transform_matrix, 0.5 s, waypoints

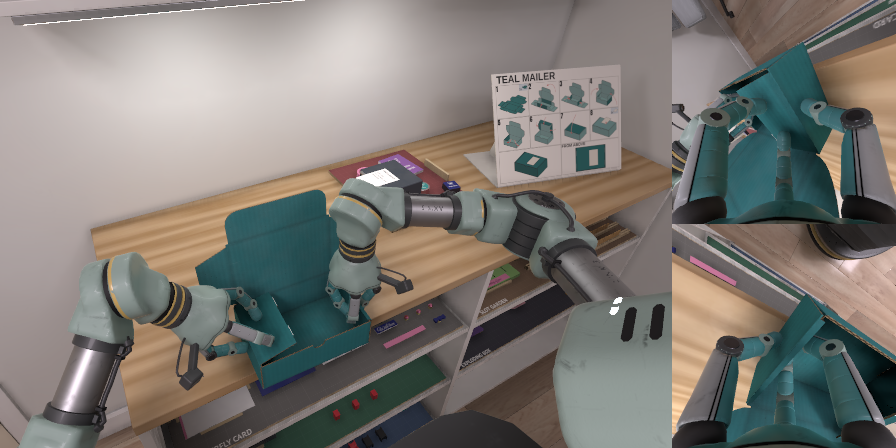R 505 -131 30, 1 0 -100, -1 100 0, 1, tips 0 -10 143, 5 6 142, -6 6 142. L 510 56 75, -2 -66 -75, 1 75 -66, 45, tips 0 31 147, 27 -15 147, -26 -15 146. Base. Camera 67 169 650, 68 -40 -62, -49 -87 3
right matrix: -1.000 -0.010 0.007 0.505 -0.010 1.000 0.000 -0.131 -0.007 0.000 -1.000 0.030; gripper: 0.001; thumb: 0.000 -0.010 0.143; index: 0.005 0.006 0.142; middle: -0.006 0.006 0.142
left matrix: -1.000 0.010 -0.018 0.510 0.019 0.754 -0.656 0.056 0.007 -0.657 -0.754 0.075; gripper: 0.045; thumb: 0.000 0.031 0.147; index: 0.027 -0.015 0.147; middle: -0.026 -0.015 0.146
base: 0.000 0.000 0.000

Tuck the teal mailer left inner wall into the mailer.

right matrix: -1.000 -0.009 0.002 0.505 -0.009 1.000 -0.001 -0.132 -0.001 -0.001 -1.000 0.023; gripper: 0.018; thumb: 0.000 0.010 0.130; index: -0.018 -0.011 0.123; middle: 0.017 -0.010 0.123
left matrix: -1.000 0.018 -0.006 0.511 0.018 0.983 -0.183 0.046 0.003 -0.183 -0.983 0.055; thumb: 0.000 0.031 0.146; index: 0.026 -0.015 0.146; middle: -0.027 -0.015 0.147
